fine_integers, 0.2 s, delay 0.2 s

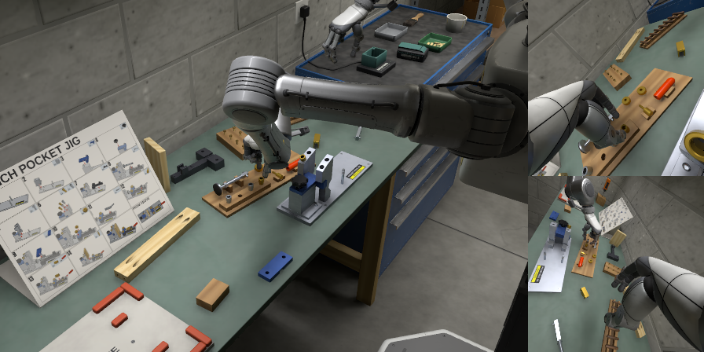R 608 -327 1121, 0 -1 -100, 57 82 0, 51, tips 13 17 134, 25 85 136, 7 85 135, -11 44 71. L 641 72 926, 0 -2 -100, -86 50 -1, 14, tips 15 -29 134, 17 -72 136, 7 -47 79, -11 -43 71. Base. Camera -48 1101 1806, 45 -67 -59, -83 -55 0
60823,-32697,112081,9374,29955,-76,5149,1308,1702,13394,2512,8487,13584,668,8456,13522,-1089,4358,7123,64144,7168,92564,15629,-27167,212,1430,1503,-2910,13417,1681,-7178,13576,664,-4742,7947,-1068,-4342,7092,0,0,0

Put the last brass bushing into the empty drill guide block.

60771,-32625,112144,9374,29950,-79,5129,1295,1631,13388,2513,8479,13585,678,8492,13519,-1087,4358,7132,64318,7264,91949,15684,-27241,-16,1433,1502,-2867,13416,1740,-7165,13573,676,-4760,7933,-1068,-4327,7031,-1,-1,-1
